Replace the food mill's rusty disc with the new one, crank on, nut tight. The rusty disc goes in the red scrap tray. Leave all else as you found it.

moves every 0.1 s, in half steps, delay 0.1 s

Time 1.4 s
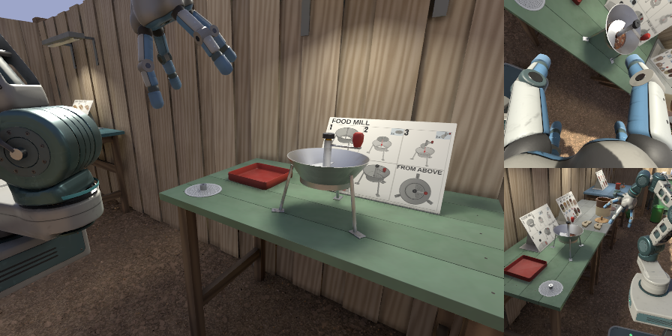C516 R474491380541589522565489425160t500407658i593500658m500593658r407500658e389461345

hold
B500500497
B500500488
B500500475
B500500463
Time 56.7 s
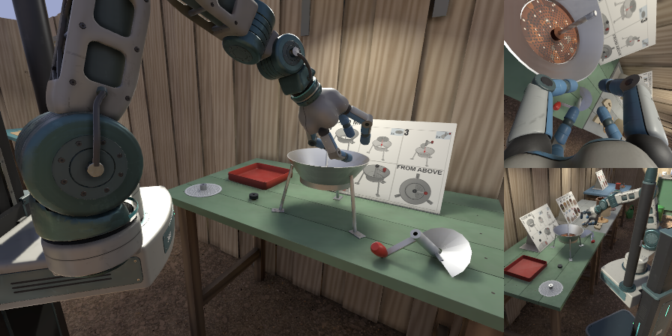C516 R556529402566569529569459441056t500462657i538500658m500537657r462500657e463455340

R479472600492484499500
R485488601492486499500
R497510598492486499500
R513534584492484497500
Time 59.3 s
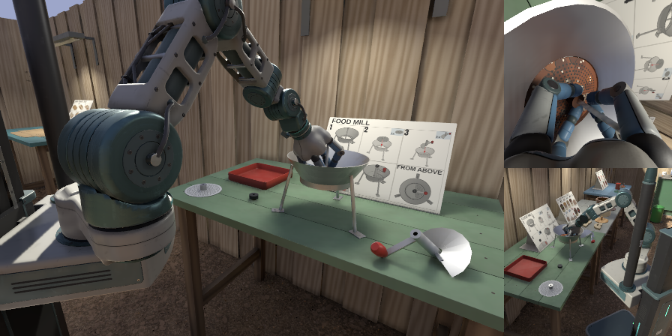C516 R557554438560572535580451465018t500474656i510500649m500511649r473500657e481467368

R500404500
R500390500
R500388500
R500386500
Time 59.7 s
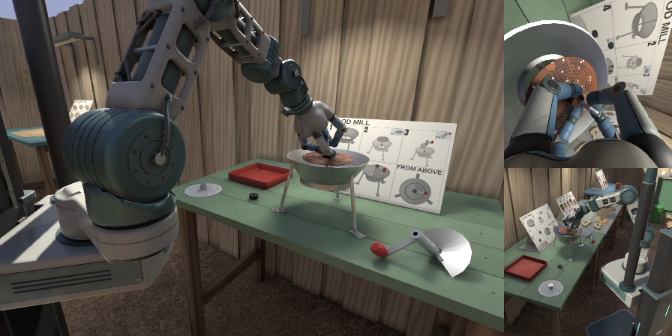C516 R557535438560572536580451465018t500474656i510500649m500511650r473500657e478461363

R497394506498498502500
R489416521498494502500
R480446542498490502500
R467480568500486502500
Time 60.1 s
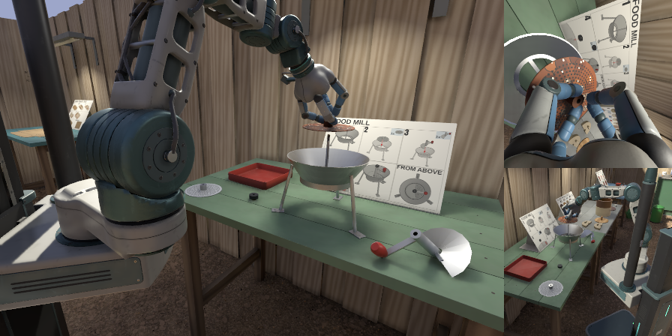C516 R557516439559572536580451466018t500474656i510500649m500511650r473500657e476457360

R456506587500486502500e506516547
R451526595498486502500
R452538591498486500500
R452546591500486500500
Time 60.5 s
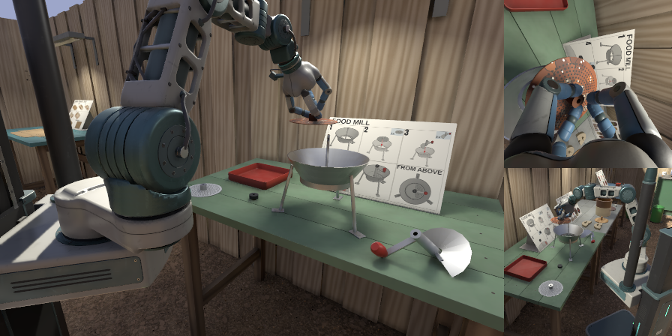C516 R547514457553574541584452476018t500474656i510500649m500511650r473500657e477460369

R452548589500486500500
R452550587502486500500
R455554585502488500500
R457556583500488500500
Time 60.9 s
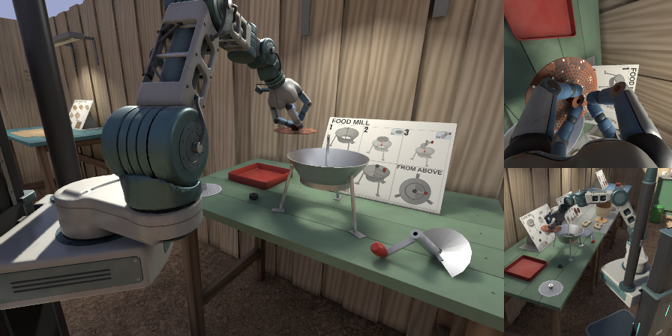C516 R537524476549574546587452485018t500474656i510500649m500511650r473500657e478464382

R455556583500486500500
R455560581500486500500
R457560579502486500500e498542558
R457562579502484500500
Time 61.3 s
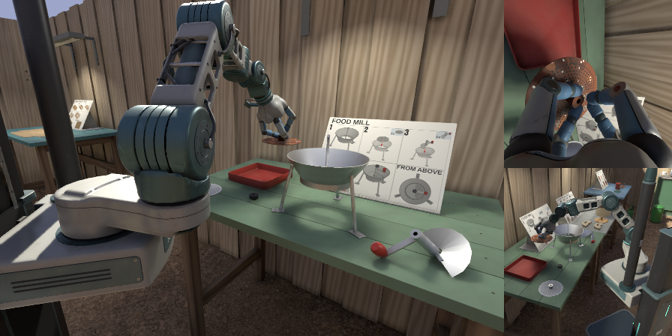C516 R527537494544574550588452493018t500474656i510500649m500511650r473500657e478470396

R458564577502484498500
R458568577502484498500
R460572573502484498500r525500487
R465576566504484499500
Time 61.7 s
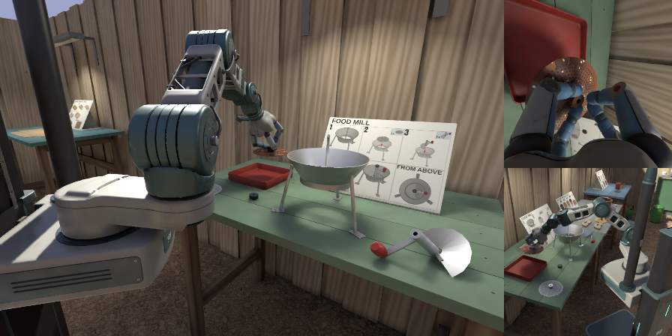C516 R518551511539574556588452503018t500474656i510500649m500511650r473500657e477480409

R471574555504484499500
R483564534502486498500
R492546515502490500500
R499520504502494500500
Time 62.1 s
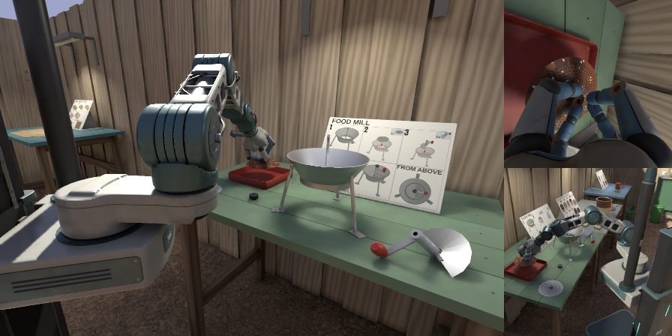C516 R511567523533572560586451512018t500474656i510500649m500511650r473500657e477490420

hold
hold
R500498498
R500506498
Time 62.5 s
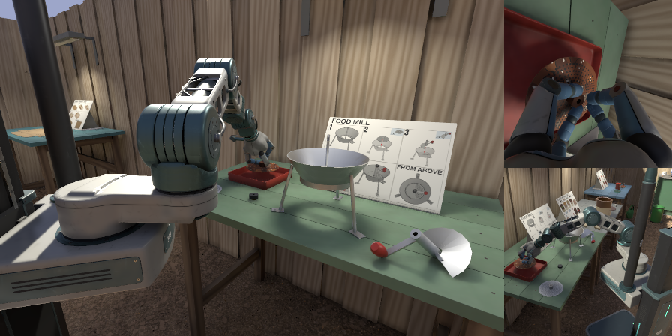C516 R511570524531572562586451513018t500474656i510500649m500511650r473500657e478492420

R498524498e502520502
R500540500
R500548500
R500542498
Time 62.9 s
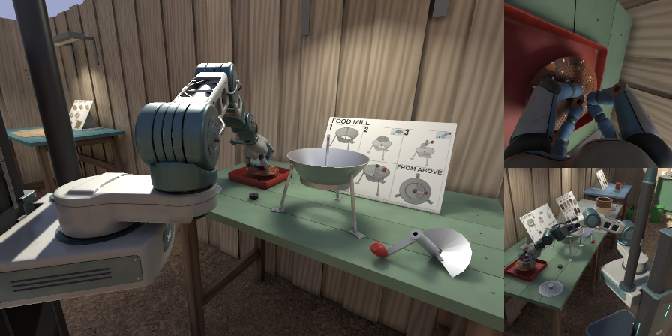C516 R511575524531572562586451513018t500474656i510500649m500511650r473500657e478495421

R500530498
R498516500
hold
hold
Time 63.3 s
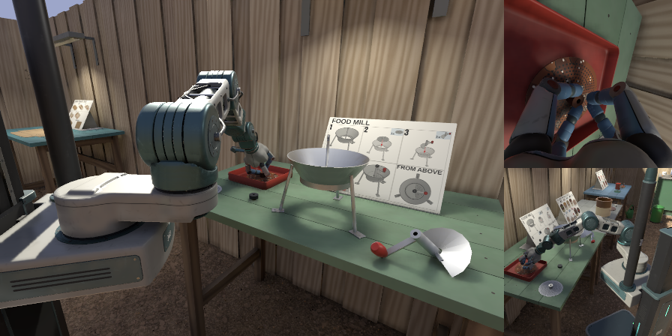C516 R511582524531572562586451513018t500474656i510500649m500511650r474500657e479499423

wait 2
Rt500508497i497500498m500497498r515500493
Rt500501500i499500500m500499500r503500499
R500496498t500498500i502500500m500502500r498500500
R500492498t500497500i504500500m500504500r497500500
R500476500t500493500i512500502m500512502r493500500
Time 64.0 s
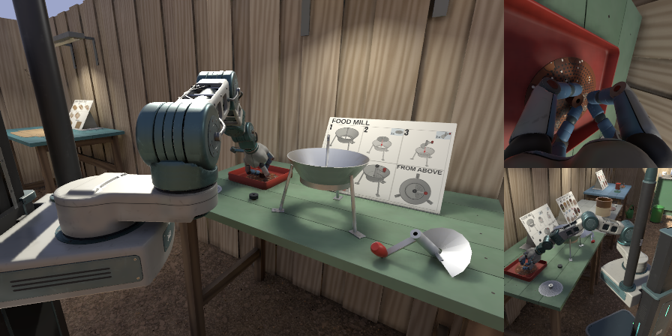C516 R511582524531572562586451513021t500472657i511500650m500512650r472500657e478499423

R500456500t500489500i519500505m500518505r490500500
R498436498500498500500t500492500i519500506m500518505
R493422495500496500500t500497501i515500505m500514505r496500501
R470428482498492500500i509500503m500509503
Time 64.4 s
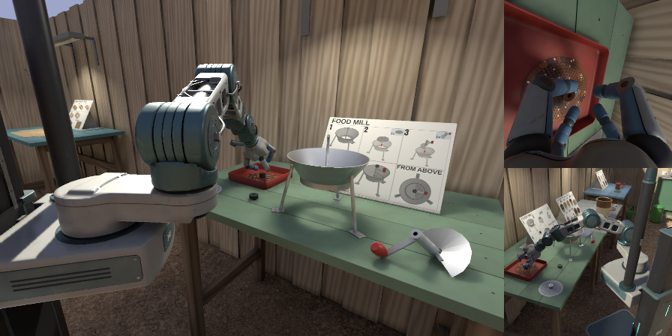C516 R511573524531572562586451514047t500461657i528500654m500528654r462500657e478494420

R444448468498490500500i506500502r501500500
R423468460500488500500m500503501
R413486454498488502500e464472451
R409500454498490502500e461478459
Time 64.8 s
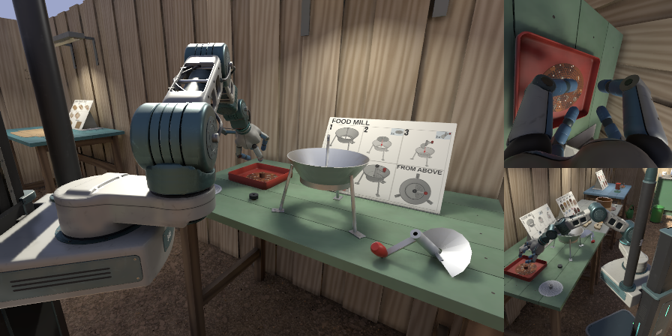C516 R500561518527572564585451520056t500462658i537500657m500536657r462500658e474483412

R407508452500490500500m500501500e459476458
R407512454500488500500
R409516452498490500500
R409522452498490500500
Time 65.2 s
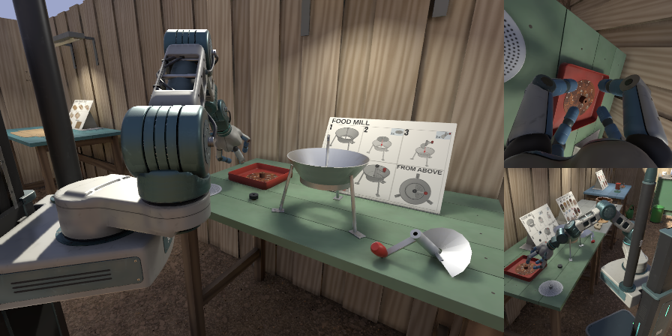C516 R480562508521572566583451527057t500462658i537500658m500537657r462500657e465479403

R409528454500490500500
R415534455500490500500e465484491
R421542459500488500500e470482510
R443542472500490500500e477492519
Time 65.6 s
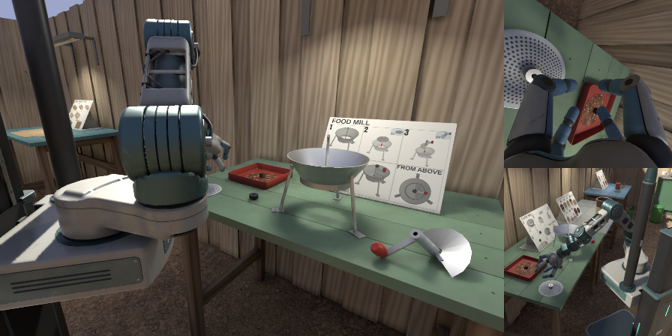C516 R461567497516572567581451533057t500462658i537500658m500538657r462500657e457475398

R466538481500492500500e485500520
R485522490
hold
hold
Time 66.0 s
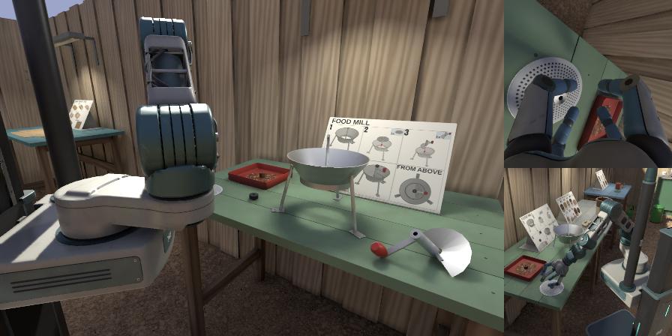C516 R453575493513572569578450537057t500462658i537500658m500538657r462500657e453475402

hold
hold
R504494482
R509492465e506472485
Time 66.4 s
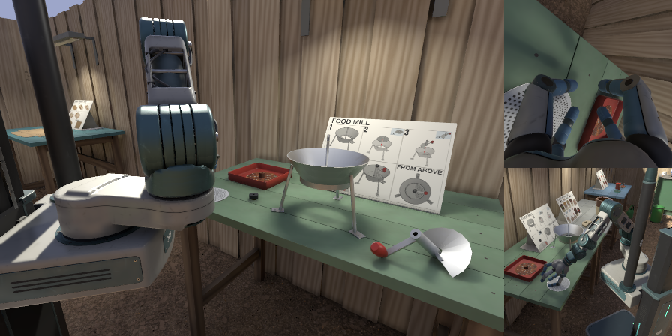C516 R453575493512572569578451538057t500462658i537500658m500538657r462500657e453475402

R509496459e505472491
R508506467e503480494
R505506480
hold
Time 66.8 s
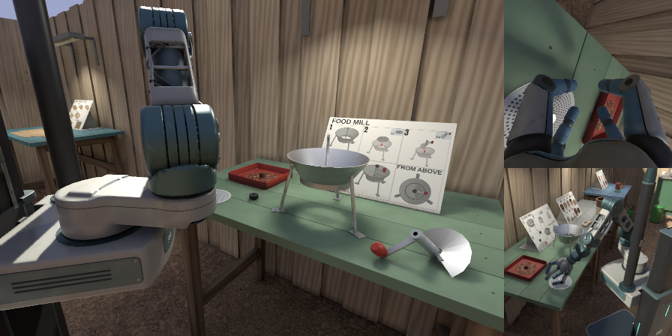C516 R454575486512572569578451538057t500462658i537500658m500538657r462500657e454470399

R500500500
hold
hold
R508496487
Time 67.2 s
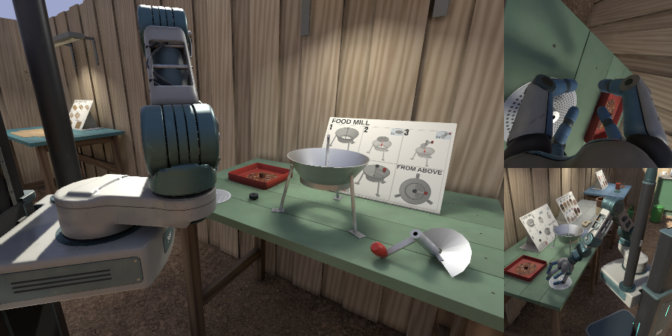C516 R455575485512572569578451538057t500462658i537500658m500538657r462500657e454470399

R516494474
R525494461
R528500455
R525506461
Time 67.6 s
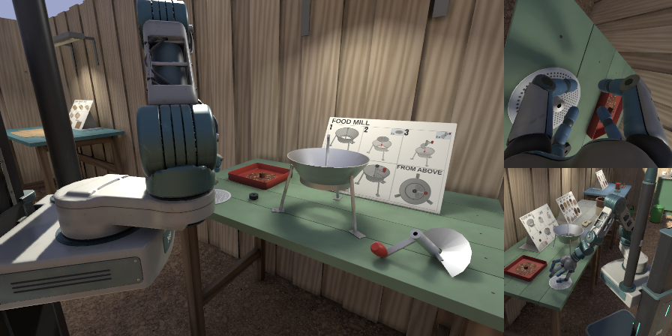C516 R459574479512572569578451537057t500462658i537500658m500538657r462500657e456468396

R518506472
R510504487
hold
hold
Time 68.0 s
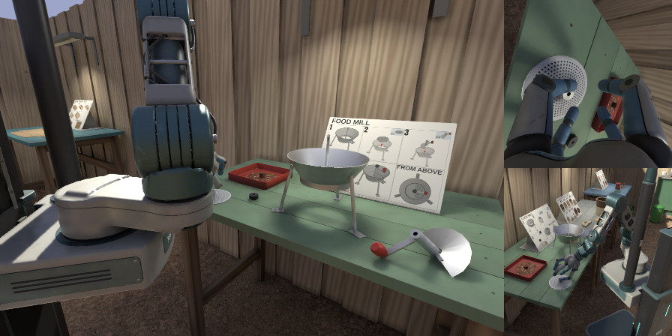C516 R462575473512572569578451538057t500462658i537500658m500538657r462500657e458466393

R500500500
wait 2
R500522500
R500542500
R500538500
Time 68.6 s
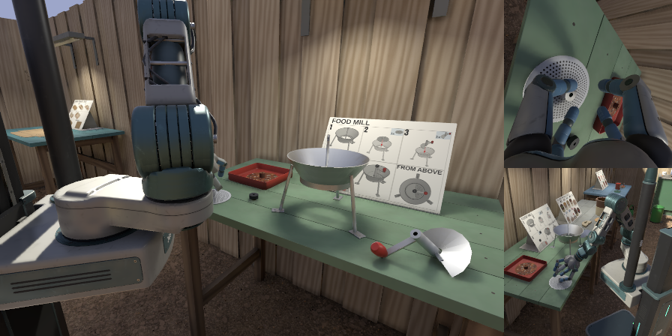C516 R462576473512572568578451538057t500462658i537500658m500538657r462500657e457467394

R500522498
R500510498
hold
hold
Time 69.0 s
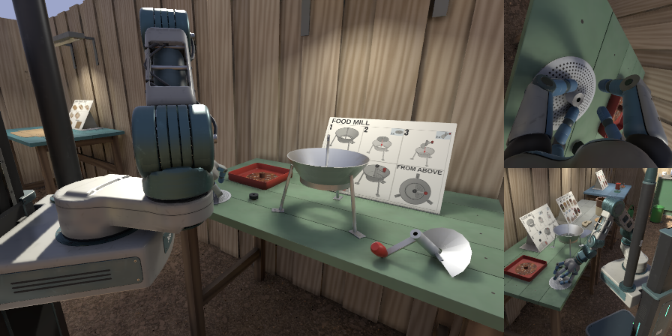C516 R462582473512572569578451538057t500462658i537500658m500538657r462500657e456471398

hold
Rt500513500i488500500m500488500r512500500
hold
Rt500502499i497500499m500497499r503500499
Rt500505497i492500496m500492496r508500496
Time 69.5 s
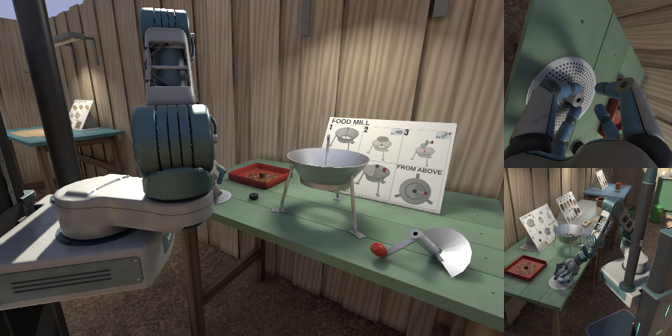C516 R462582473512572568578451538038t500472658i528500658m500529658r470500658e456471398

Rt500509495i486500493m500487493r515500493
Rt500509497i488500496m500488496r513500496
R500492500t500508497i491500497m500491497r513500495
R500480500t500509496i494500498m500494498r515500494
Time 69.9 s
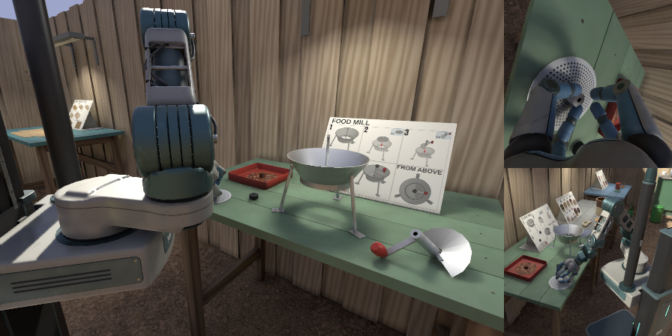C516 R462582473512572568578451538026t500473656i517500652m500518652r473500656e456471398

R502460500500502502500t500511495i494500497m500494497r517500492
R504434499498506502500t500512495i495500497m500495497r518500492
R515414494496512501500i496500497m500496497r519500491
R532406488496516501500
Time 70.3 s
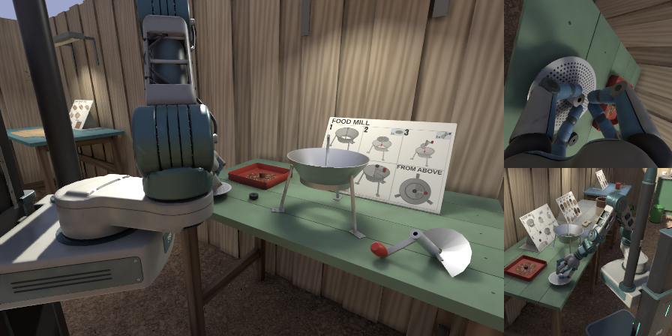C516 R463574473513572568579451536020t500473656i512500650m500512650r473500656e458466392

R551410482496520501500i498500499m500498499
R563416478496522501500
R570422475496520501500
R576428474496520501500
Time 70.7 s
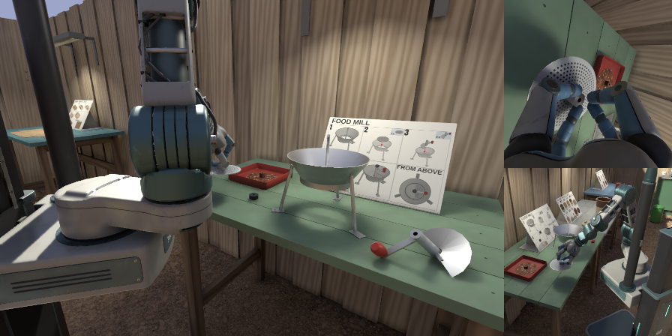C516 R474553469522575563585454525019t500473656i511500649m500512649r473500656e463457377

R580432472496522501500
R583436470498522500500
R585440471498520500500
R585442471498520500500
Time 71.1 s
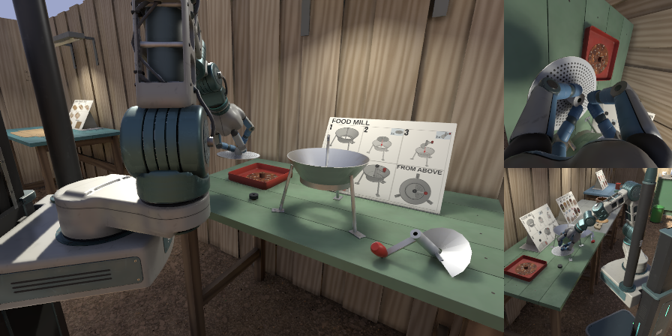C516 R491539463531576557588455513019t500473656i511500649m500512649r473500656e467454365

R585442469498522500500
R587444469500522498500
R587448469500520498500
R589452469500520498500
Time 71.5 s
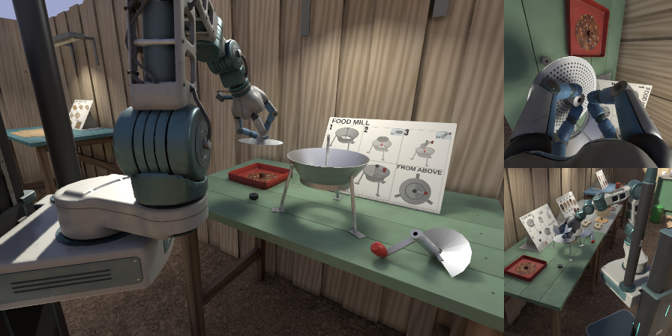C516 R510528456539576551589454500019t500473656i511500649m500512649r473500656e469452358

R589454467500520498500
R591456466500522498500
R593462464503522496500
R593472464503520496500
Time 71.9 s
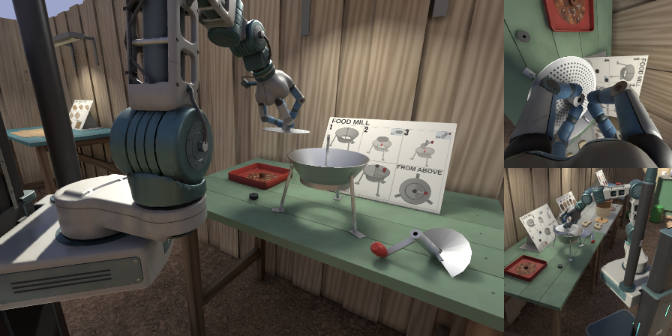C516 R530518449547576545588454486019t500473656i511500649m500512649r473500656e470452356

R593482464503520496500
R593492464503522496500
R581502468505520495500
R558508475505514495500
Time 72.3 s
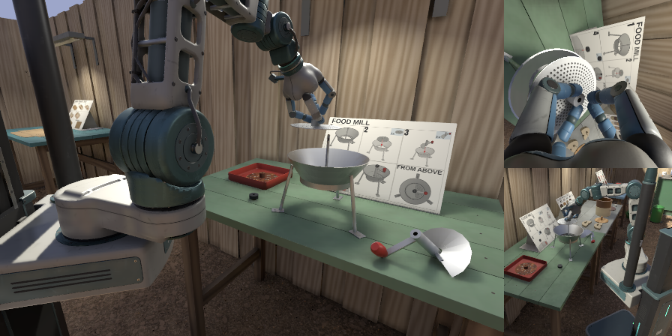C516 R548515442554574539584452474019t500473656i511500649m500512649r473500656e474453358

R532512484503510496500
R515514492500508498500
R506512497500506498500
hold
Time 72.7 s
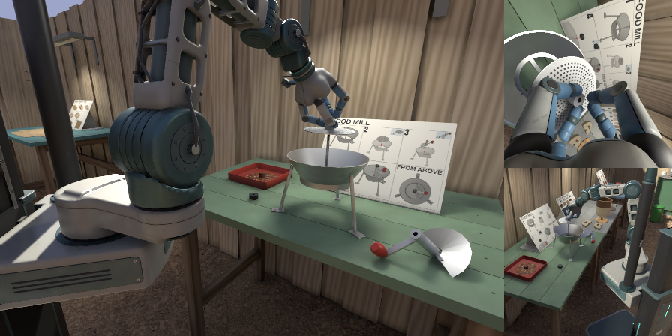C516 R557518438559572535580451466019t500473656i511500649m500512649r473500656e476454360

hold
hold
hold
R498502498
R498506498
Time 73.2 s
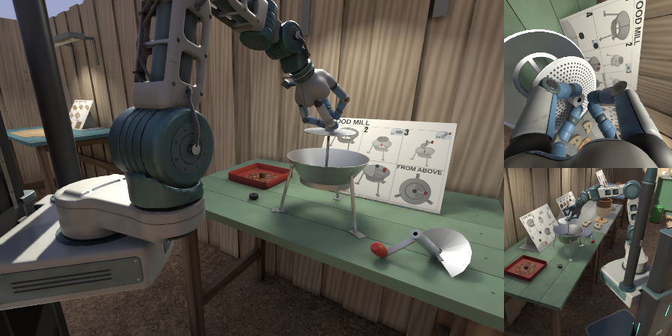C516 R557518438560572535580451465019t500473656i511500649m500512649r473500656e476454360

R498510498
R500512498
R500512500
R500512500
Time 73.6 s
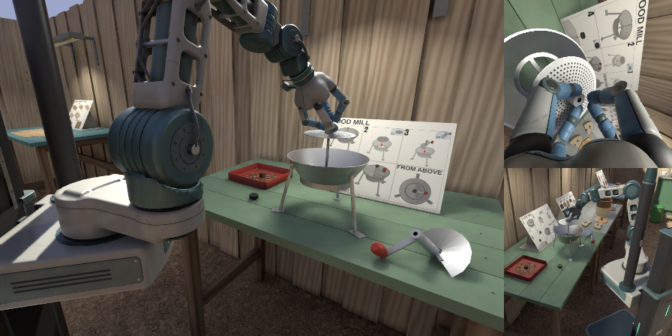C516 R557521438560572535580451465019t500473656i511500649m500512649r473500656e476454360

hold
hold
hold
hold
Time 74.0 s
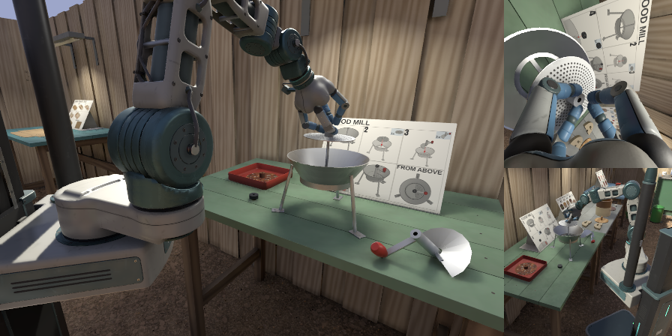C516 R557522438560572535580451465019t500473656i511500649m500512649r473500656e476454361

R498522500
R498548500
R500574500
R500588498e518524520
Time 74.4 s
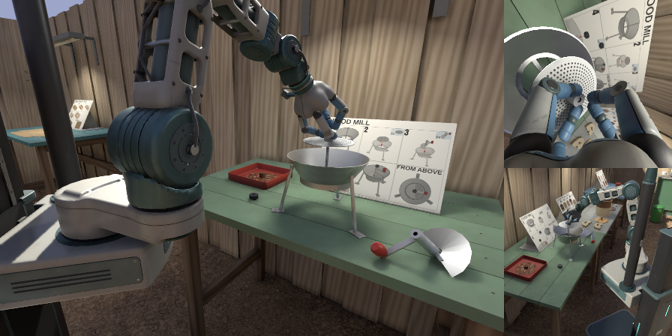C516 R557527438560572535580451465019t500473656i511500649m500512649r473500656e477455362

R500592498e520526529
R500588498
R500574500
R500554500
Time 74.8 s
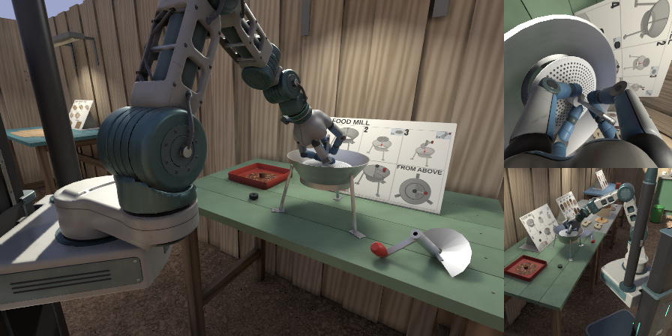C516 R557546438560572535580451465019t500473656i511500649m500512649r474500656e482459368

R500532498
R500520500
R500510500
hold
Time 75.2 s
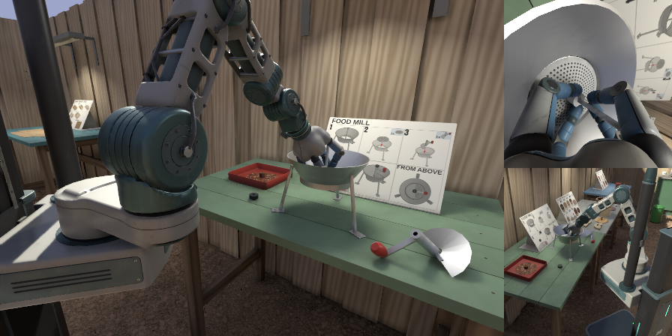C516 R557555438560572535580451465019t500473656i511500649m500512649r474500656e484462372

hold
Rt500505498i499500500m500499500r510500496
R500498500t500499500i500500499m500501500r499500500
Rt500498500i502500500m500502500r498500500
R500492500t500496500i504500500m500504500r496500500
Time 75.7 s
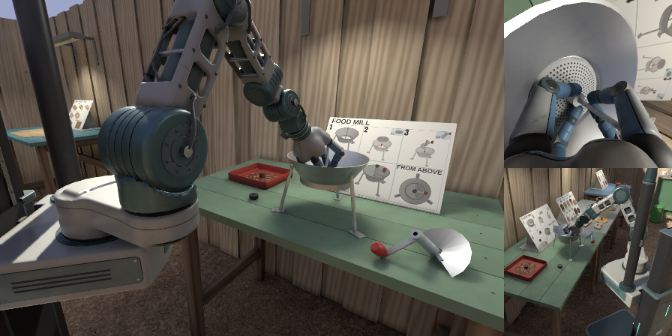C516 R557555438560572535580451465022t500472656i512500649m500513650r472500656e484462372

R500474500t500493500i513500503m500512503r493500500
R500450500t500492501i517500506m500516506r492500501
R500420500502502500500t500496501i517500506m500516506r495500501
R496400497502504500500i512500505m500512505
